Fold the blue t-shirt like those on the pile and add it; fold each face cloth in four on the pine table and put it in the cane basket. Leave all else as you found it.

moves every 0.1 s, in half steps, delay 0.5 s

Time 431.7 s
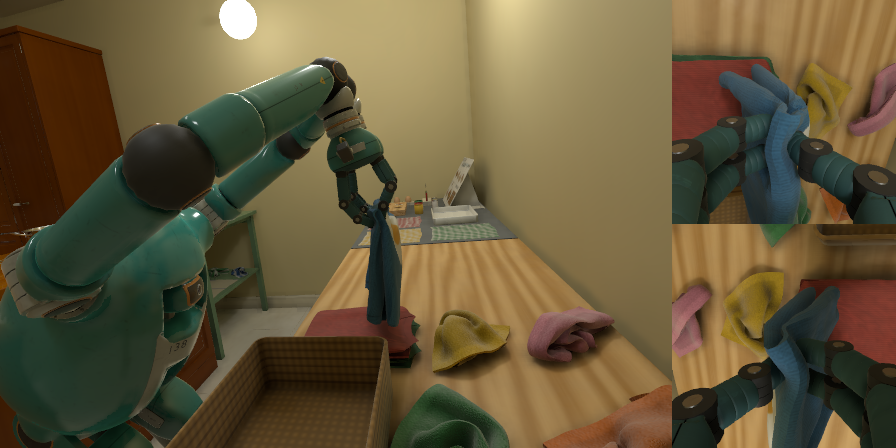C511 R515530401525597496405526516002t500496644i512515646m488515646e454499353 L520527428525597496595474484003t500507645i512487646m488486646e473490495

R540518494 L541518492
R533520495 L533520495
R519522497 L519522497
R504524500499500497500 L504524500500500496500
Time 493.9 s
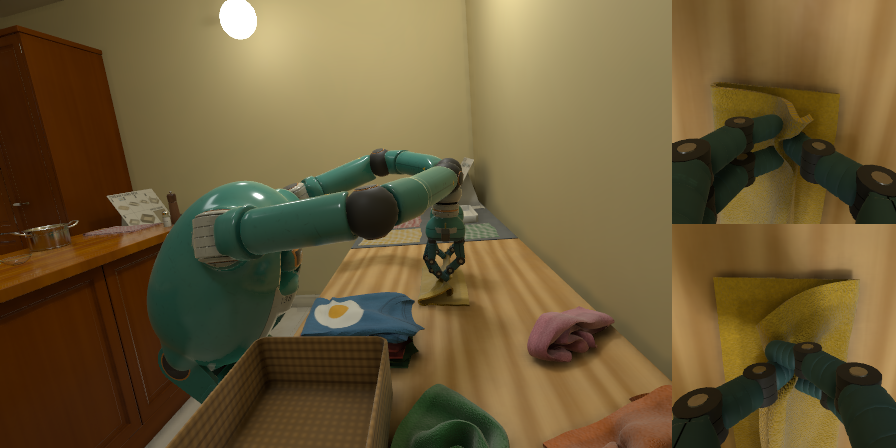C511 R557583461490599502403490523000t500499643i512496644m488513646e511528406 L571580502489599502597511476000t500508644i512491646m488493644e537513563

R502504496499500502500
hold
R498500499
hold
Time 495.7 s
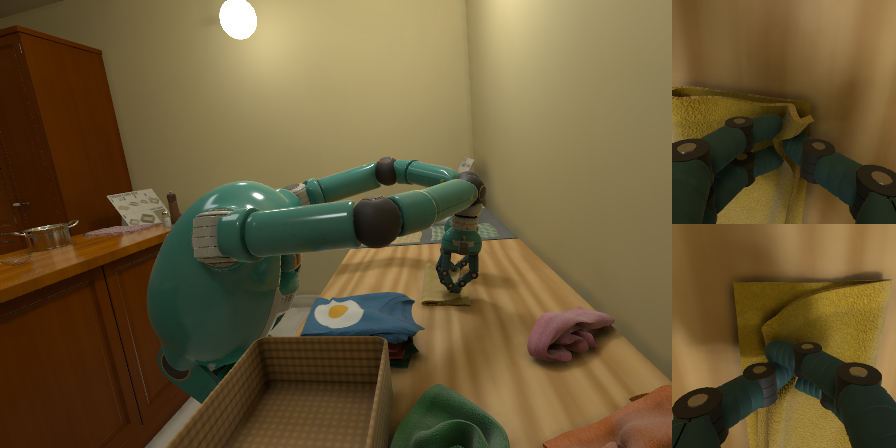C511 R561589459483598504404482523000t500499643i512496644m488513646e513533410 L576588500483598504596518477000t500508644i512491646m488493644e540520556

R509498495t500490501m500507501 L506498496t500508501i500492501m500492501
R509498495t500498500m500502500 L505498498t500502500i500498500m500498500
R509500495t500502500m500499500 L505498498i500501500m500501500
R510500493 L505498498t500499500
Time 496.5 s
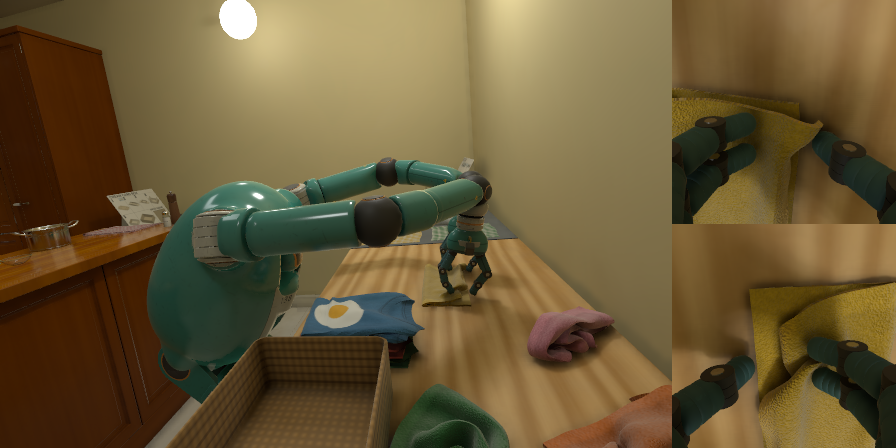C511 R564589457483598504404482523036t500473645i512525646m488526647e513533412 L578588500483598505596518478036t500527645i512474647m488474647e540520554

hold
hold
hold
R503484499t500498500i500502500m500501500 L503484499
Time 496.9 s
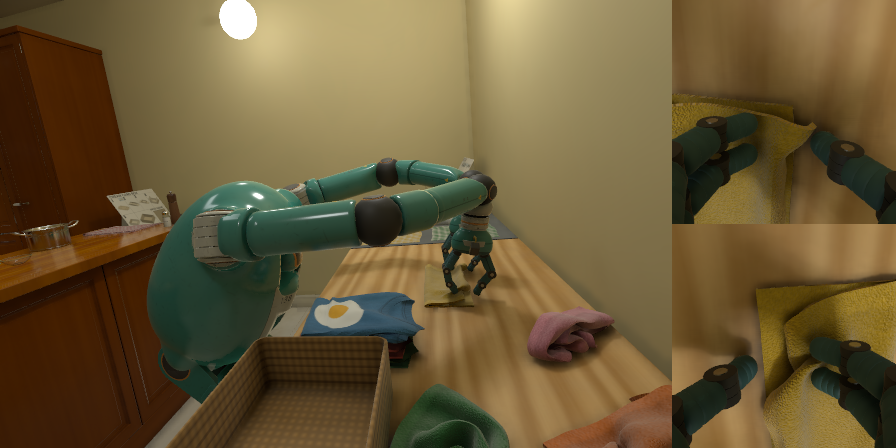C511 R566589455483598504404483523035t500473645i512525646m488526647e514532413 L579587499483598505596517478035t500526645i512474647m488475647e541520553

R507468499t500495500i500505500m500504500 L508468497
R507460499501500498500t500496500 L509462495
R507462499 L508464497
R505474498498508499500 L506470501
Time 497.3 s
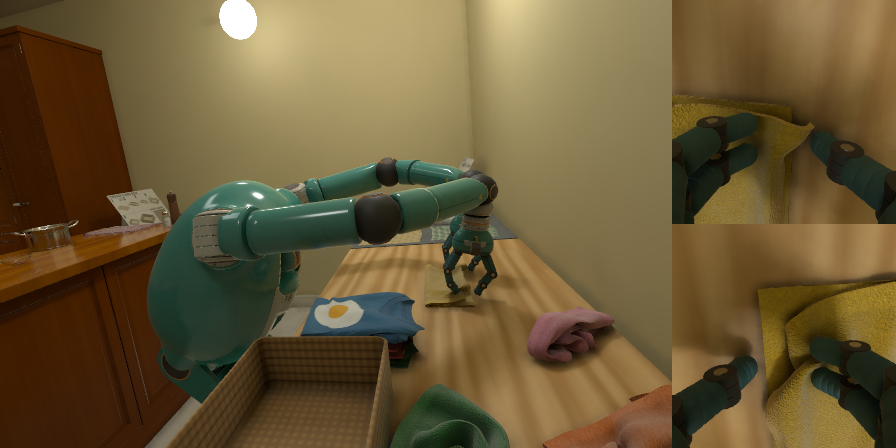C511 R566589455483598504404483523035t500473645i512525646m488526647e514532413 L579588500483598505596517478035t500526645i512474647m488475647e541520553

R502486501498516499500 L503478503499500497500
R500490500498524499500 L502482505
R499490497498528499500 L502484505499500497500
R499490497496530498500 L501484507499500497500
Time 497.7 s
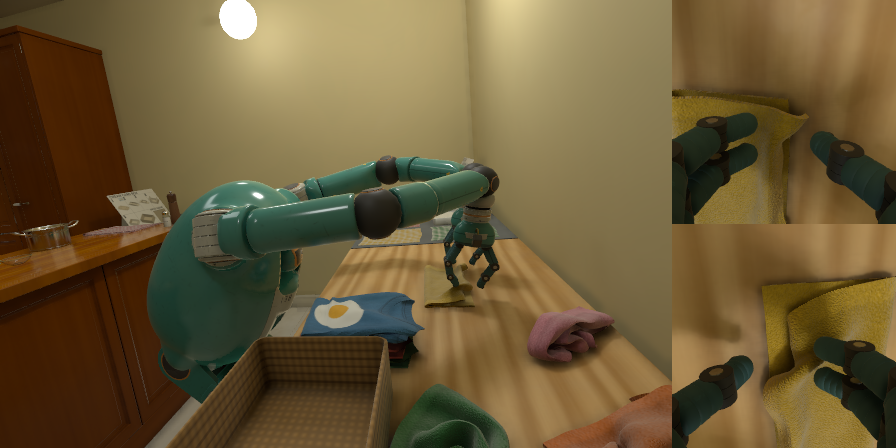C511 R568582455484599504404483523043t500469645i512529647m488529647e514528414 L581580499483598505596517478035t500526645i512474647m488475647e540517551

R498492499496532498500 L500484509499500497500
R498492499496532498500 L500484511500500496500
R497492497496534498500e495486487 L501484512500500496500
R495492498496536498500 L501484513499500497500
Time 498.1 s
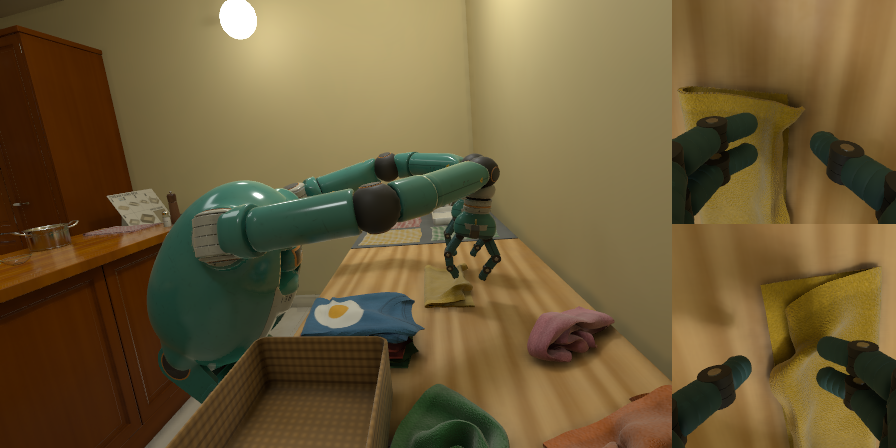C511 R568579455485599505409484539043t500469645i512530647m488530647e513527413 L581576500485599504596516478035t500526645i512474647m488475647e540515552

R495492498496536498500 L499484517499500497500
R495494498497536497500 L498486519499500497500
R493494497497536497500 L497486521498500495500
R491494496496536498500 L495488522
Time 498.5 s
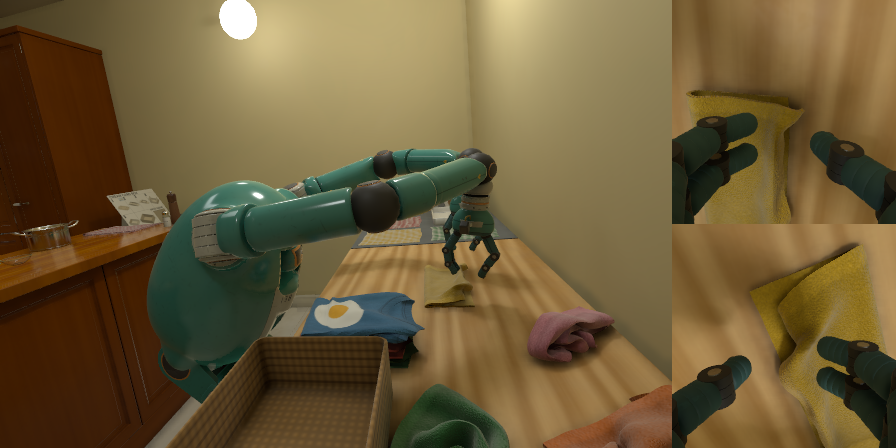C511 R568577454488599505420487558043t500469645i512530647m488530647e513525411 L582573502487599504597513477035t500526645i512474647m488475647e539513556

R491494496496538498500 L494488524499500497500
R491494496496538498500 L494490528500500496500
R488496497496536498500 L491490529
R484496497496534498500e492488483 L491492531499500497500
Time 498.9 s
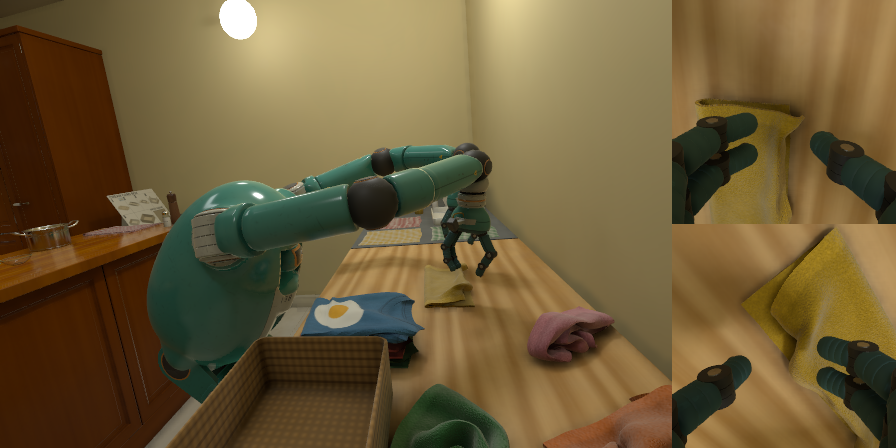C511 R567576454492599506439490578043t500469645i512530647m488530647e511523407 L581570506490599503597511477035t500526645i512474647m488475647e537511561

R485498495498534499500e491486481 L491494531497502497500
R485498495498534499500 L488494532
R482500496496532498500 L485496533499500497500e482490536
R481498498496530498500 L485496533500500496500
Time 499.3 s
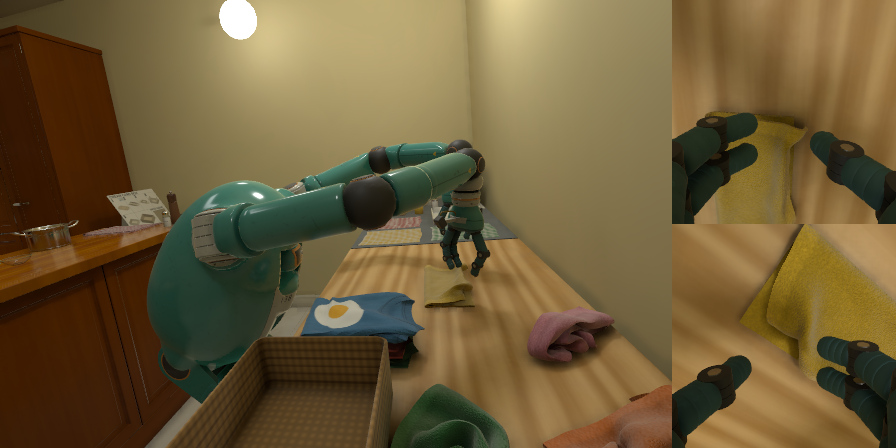C511 R565574453495600505463494593043t500469645i512530647m488530647e510522403 L580567511493600502597507477035t500526645i512474647m488475647e535509568

R480498495496530498500 L485496533
R482498496498528499500 L485496533499500497500
R482500496498526499500 L486498531
R481500498498522499500 L486500531499500497500
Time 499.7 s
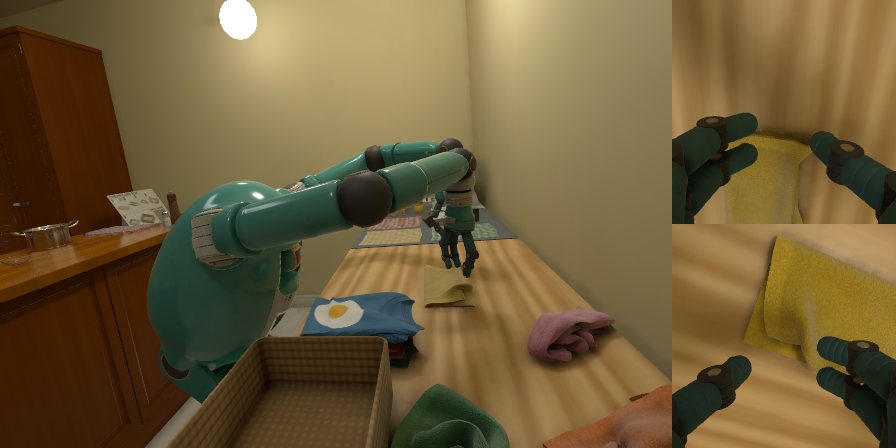C511 R561574452497600504488496599043t500469645i512530647m488530647e508520399 L578566518495600501597505476035t500526645i512474647m488475647e531508576

R484500497498520499500 L485500528
R484500497498520499500 L486498527
R486500498498516499500 L488498523501500498500
R492500499500510500500 L492500512
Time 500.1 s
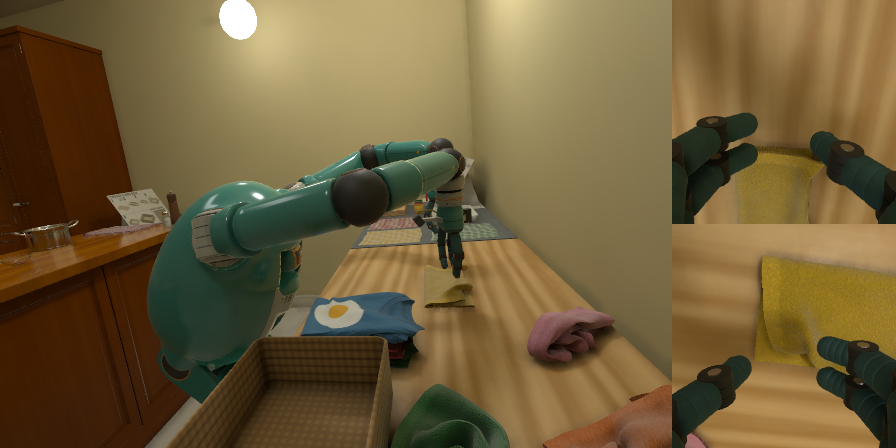C511 R557574451499600502510498599043t500469645i512530647m488530647e506519396 L574565525498600500597502476035t500526645i512474647m488475647e527507584

L498500504
hold
hold
hold
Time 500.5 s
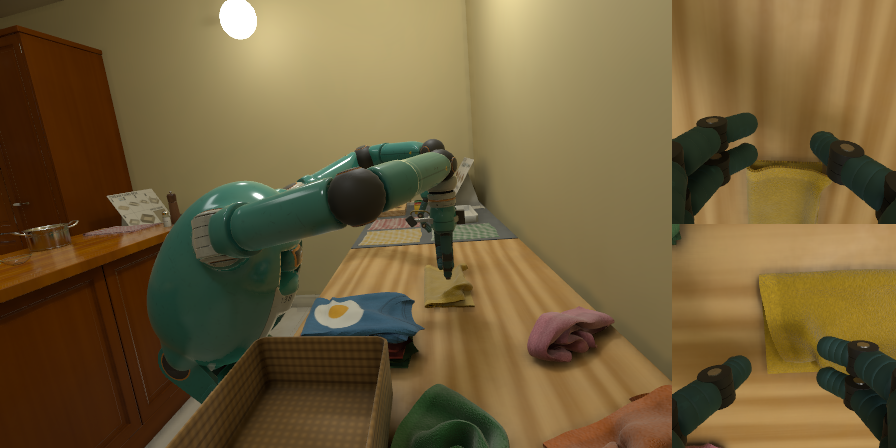C511 R553574451501600500526500597043t500469645i512530647m488530647e505518394 L571565532499600500597501476035t500526645i512474647m488475647e523507590

R508504512498494499500t500496500i500504500m500504500
R515508524498488499500t500490500i500510500m500510500
R521512531499484502500t500490500
R523516532499480502500
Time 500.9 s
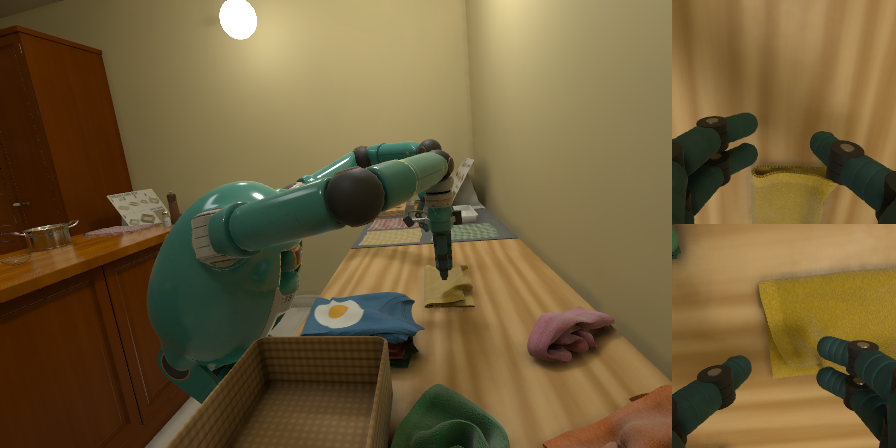C511 R553574451501600500528499596043t500469645i512530647m488530647e504518393 L571565533500600500597500476035t500526645i512474647m488475647e523507590

R522522530500478500500e518508534
R519524526500478500500
R515526520500476500500
R509532513500478500500
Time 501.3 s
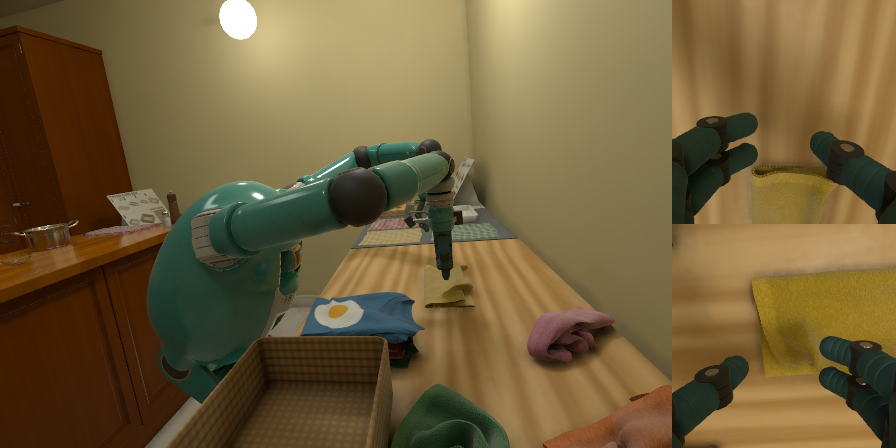C511 R555575454501600500523500597055t500463646i512535647m488535647e507520398 L571565533500600500597500476035t500526645i512474647m488475647e523507590

R506532507501486498500
R501532503 L500500500
R500528500
R501526498500500500500
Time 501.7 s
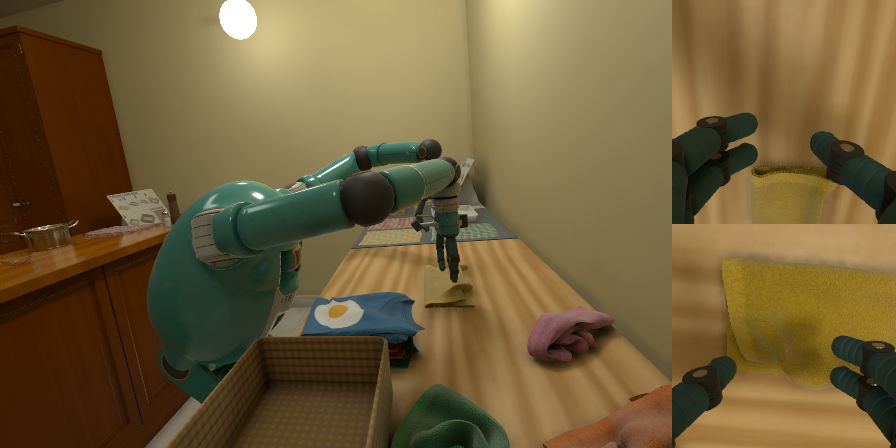C511 R559579460499600499506501600063t500459645i512539647m488539647e510522405 L571565532500600500597500476035t500526645i512474647m488475647e523507590

R501514498
hold
R500500500
hold
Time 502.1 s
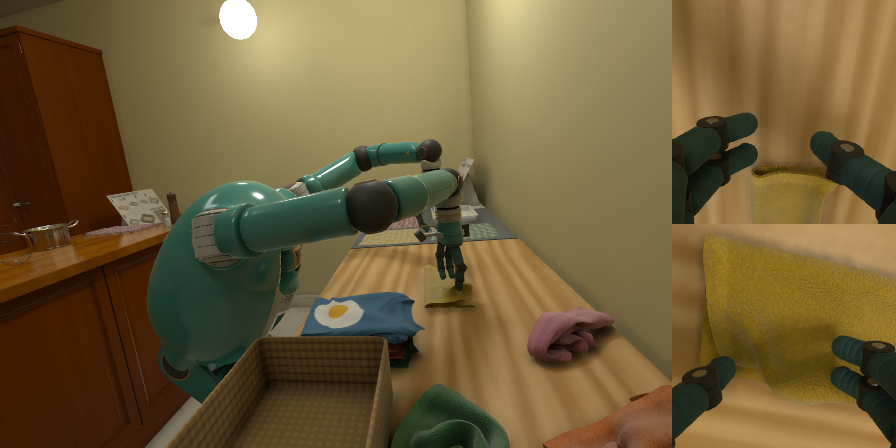C511 R560587462500600500497500600063t500459645i512540647m488539647e511526406 L571565532500600500597500476035t500526645i512474647m488475647e523507590

hold
hold
R500502500
hold
R500502500
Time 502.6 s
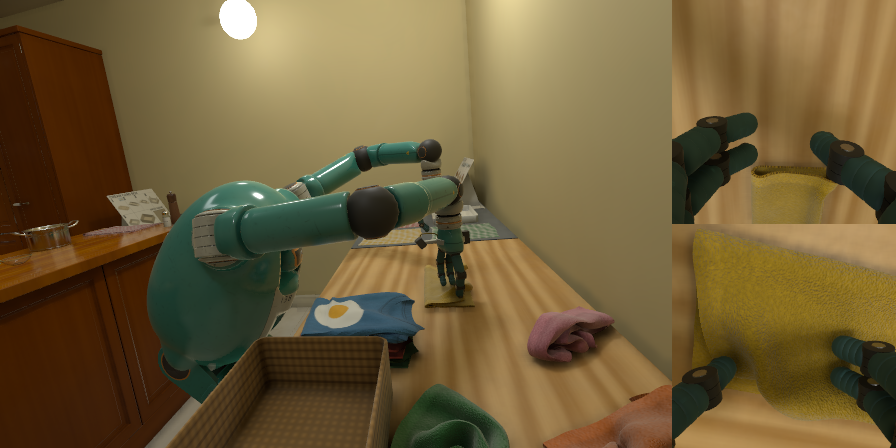C511 R560589461500600500497500600063t500459645i512540647m488539647e511527406 L571565533500600500597500476035t500526645i512474647m488475647e523507590

R498502499
R498504499
R500502500
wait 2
Rt500497500i500504500m500504500
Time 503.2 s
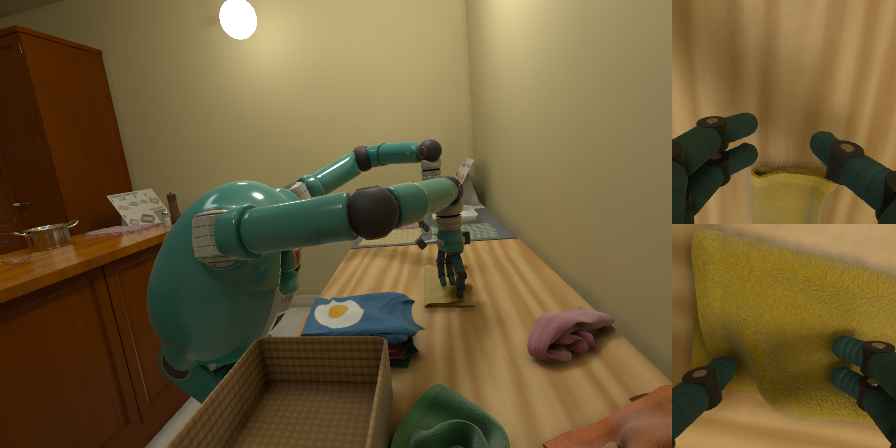C511 R560590461500600500497500600063t500459645i512540647m488539647e511528406 L571565533500600500597500476035t500526645i512474647m488475647e523507590

R501502498t500489500i500512500m500512500
R500502496t500487500i500513500m500513500
R501502494t500490500
R501502494
R501502494
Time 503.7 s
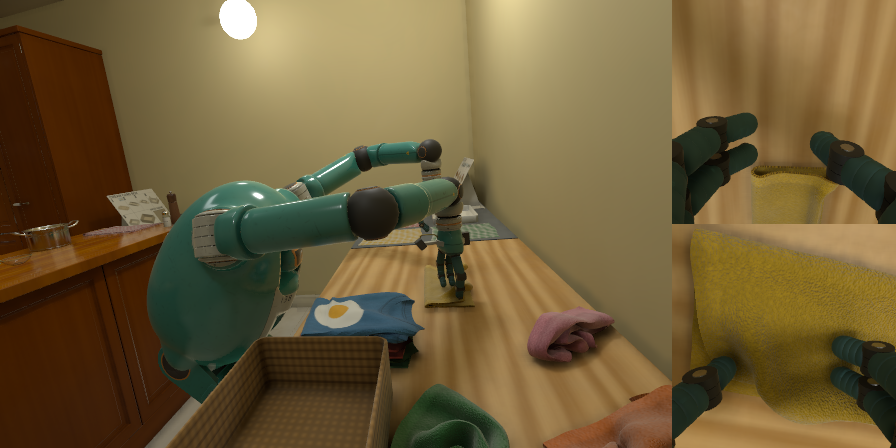C511 R560590461500600500497500600066t500458646i512541647m488541647e511528406 L571565533500600500597500476035t500526645i512474647m488475647e523507590

R501502494
R500504496
R500504496
R499502493
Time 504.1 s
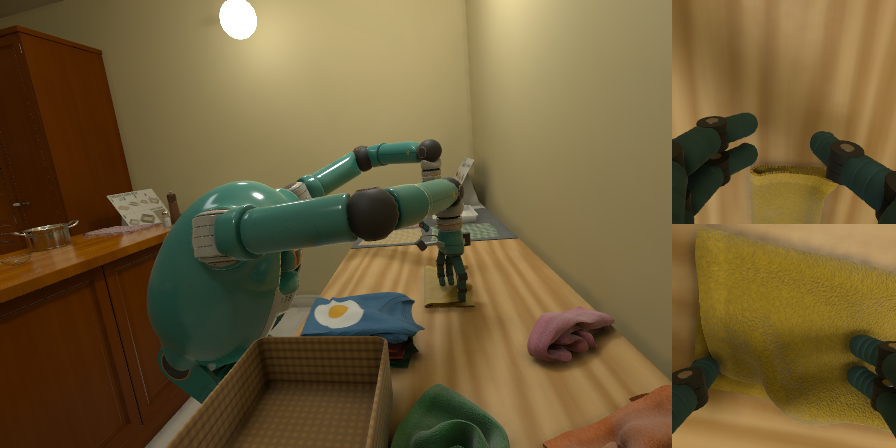C511 R560590460500600500497500600089t500446646i512552647m488552647e511528405 L571565533500600500597500476035t500526645i512474647m488475647e523507590

R499502493
hold
R501502498
Ri500499500m500499500
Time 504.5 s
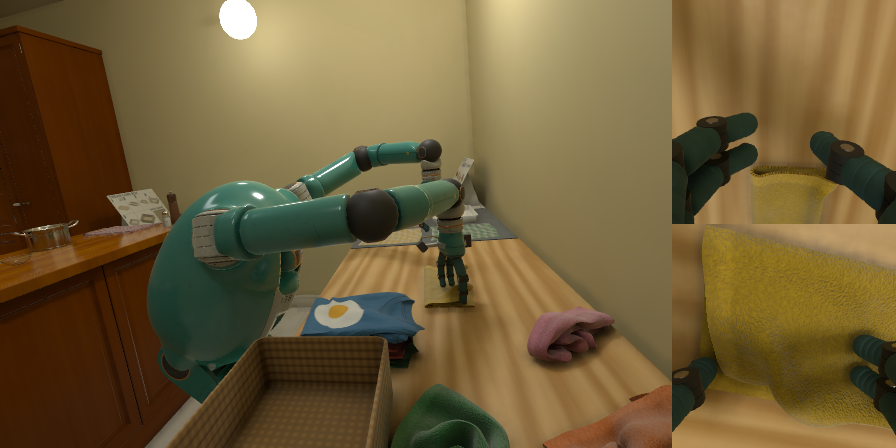C511 R560591459500600500497500600090t500446646i512553646m488553647e511528404 L571565533500600500597500476035t500526645i512474647m488475647e523507590

hold
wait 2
R500492500i500498501
R500484500m500498500
R502478501m500499500
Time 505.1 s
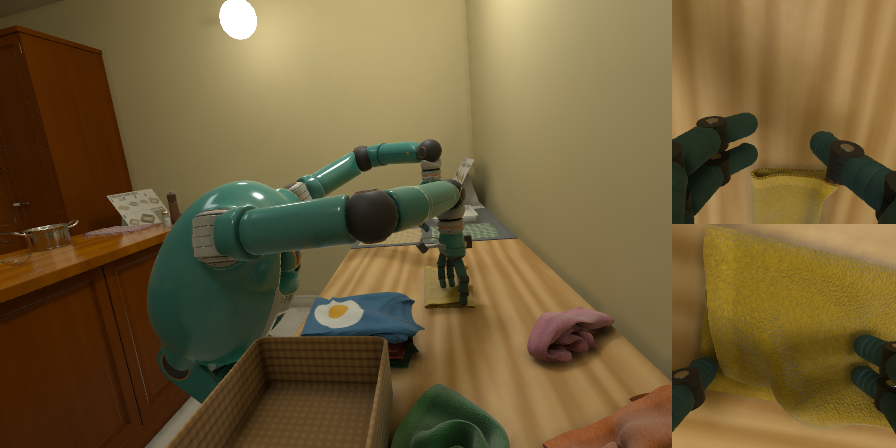C511 R560591458500600500497500600090t500446646i512554646m488554647e510529403 L571565533500600500597500476035t500526645i512474647m488475647e523507590

R500478500i500500499
R499486502i500501499
hold
Ri500501500
hold
